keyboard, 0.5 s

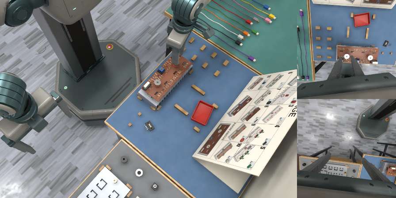R -280 712 207, 0 100 0, 65 0 76, 128. L 109 793 513, 0 100 0, -47 0 -88, 34. Base. Camera 920, 0 92 40, 100 0 0

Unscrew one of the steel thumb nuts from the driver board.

L> w2
